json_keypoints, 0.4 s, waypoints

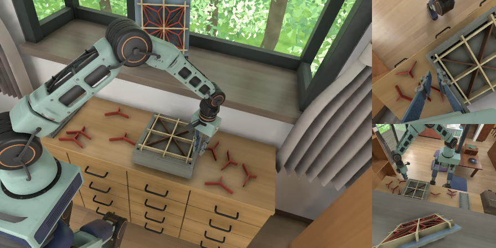R 421 -417 147, -1 1 -100, 34 94 1, 18. Base. Camera -269 -451 934, 71 11 -69, 26 -96 12
{"arm": {"points": [422.2, -418.4, 267.5, 414.6, -434.9, 147.3, 427.4, -399.1, 147.6]}, "base": [0.0, 0.0, 0.000]}

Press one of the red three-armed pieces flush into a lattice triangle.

{"arm": {"points": [409.3, -510.0, 255.5, 406.1, -527.8, 135.4, 411.0, -490.1, 135.7]}, "base": [-0.2, 0.2, 0.000]}
